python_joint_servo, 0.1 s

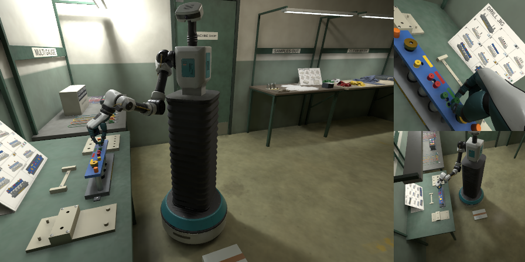R joints 30 -2 84 -21 -80 28, 586 -271 147, 2 -1 -100, 86 -50 3, 2, tips 15 35 124, 16 59 126, 7 45 63, -10 43 56, -22 42 51. Torso joints 459. Base. Camera 1258 470 555, -87 -31 -38, -33 94 0
arm.servo_j([0.518, -0.033, 1.464, -0.360, -1.388, 0.492])
arm.gripper.move(0.002)
arm.move_thumb(0.015, 0.035, 0.124)
arm.move_index(0.016, 0.059, 0.126)
arm.move_middle(0.007, 0.045, 0.063)
arm.move_ring(-0.010, 0.043, 0.056)
arm.move_little(-0.022, 0.042, 0.051)
torso.move(0.459)
base.move(0.000, 0.000, 0.000)

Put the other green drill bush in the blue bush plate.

arm.servo_j([0.510, -0.031, 1.458, -0.359, -1.374, 0.497])
arm.gripper.move(0.000)
arm.move_thumb(0.015, 0.043, 0.122)
arm.move_index(0.017, 0.051, 0.123)
arm.move_middle(0.007, 0.045, 0.062)
arm.move_ring(-0.011, 0.042, 0.056)
arm.move_little(-0.021, 0.042, 0.051)
